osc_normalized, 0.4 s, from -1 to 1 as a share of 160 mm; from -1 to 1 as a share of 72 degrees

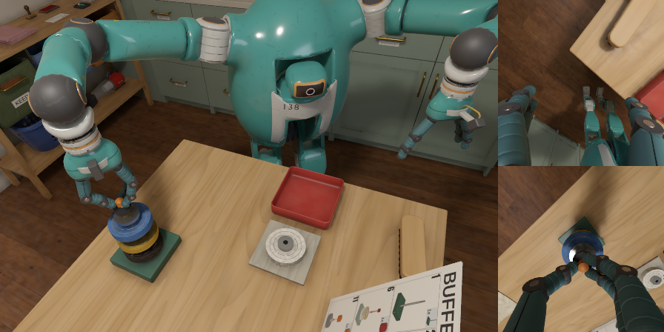R 450 -498 202, 0 0 -100, -28 96 0, 6, tips 0 -11 145, 12 11 146, -12 12 147. L 445 198 150, 0 0 -100, 0 -100 0, 126, tips 0 75 145, 12 -74 147, -12 -74 147. Base. Camera 919 -295 690, -70 10 -71, 21 97 -8

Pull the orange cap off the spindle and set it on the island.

[0.000, 0.000, 0.026, 0.000, 0.000, 0.000, 1.00, 0.000, 0.035, -0.013, 0.000, -0.024, -0.007, 0.000, -0.024, -0.008, 0.000, 0.000, 0.000, 0.000, 0.000, 0.000, -1.00, 0.000, 0.000, 0.000, 0.000, 0.000, 0.000, 0.000, 0.000, 0.000, 0.000, 0.000, 0.000]
